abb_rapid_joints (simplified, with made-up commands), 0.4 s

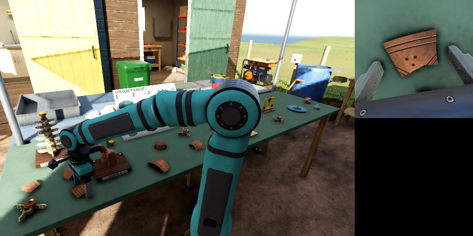R joints -25 -8 123 4 63 113, 493 221 18, 0 7 -100, 100 1 0, 97. Base. Camera -176 396 599, 62 -66 -41, -72 -69 3
MoveAbsJ [-25.4,-8.2,123.3,4.0,62.9,112.7], v10, fine, tool0;
g_MoveTo 97.5;
Set_base [0.0,0.0,0.0];

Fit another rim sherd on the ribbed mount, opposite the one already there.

MoveAbsJ [-25.4,-8.1,123.5,4.0,62.7,112.8], v10, fine, tool0;
Set_base [-0.1,-0.1,0.0];
